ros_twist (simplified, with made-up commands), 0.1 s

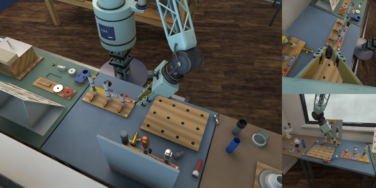R 647 518 156, 11 -49 -87, -96 -28 4, 27. Base. Camera 1170 773 977, -54 -27 -80, -42 91 -2

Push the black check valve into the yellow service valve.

twist: {linear: {x: -0.001, y: -0.201, z: 0.087}, angular: {x: 0.64, y: 0.26, z: 0.16}}
gripper: {position: 0.000}
cmd_vel: {linear: {x: 0.000, y: 0.000}, angular: {z: 0.00}}
